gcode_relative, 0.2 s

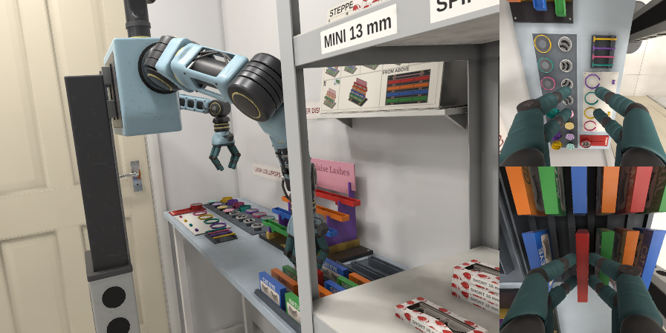R 330 -325 62, 1 0 -100, -100 1 -1, 11, tips 19 -14 131, 19 13 131, -19 13 131, -19 -14 130. L 369 293 244, 1 0 -100, -100 -1 -1, 32, tips 19 24 131, 19 -24 132, -19 -25 132, -19 24 131. Base. Camera -145 -1118 451, 39 91 -14, 91 -41 -9

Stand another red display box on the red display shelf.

T1 G91 G1 X1.3 Y1.8 Z33.6 A0.0 B0.0 C0.0 S0.0
T2 G91 G1 X0.0 Y0.0 Z0.0 A0.0 B0.0 C0.0 S31.5
